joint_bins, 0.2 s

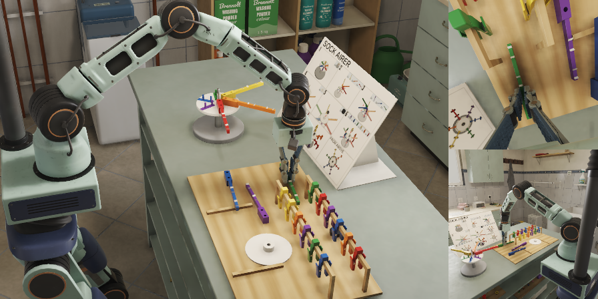R joints -13 56 -24 78 29 52 75, 627 0 884, 1 6 -100, -100 9 0, 7. Torso joints 406. Base. Camera 29 -1404 1980, 23 80 -55, 96 -28 0

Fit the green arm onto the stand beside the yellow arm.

125 117 124 128 124 138 131 0 128 128 128 128
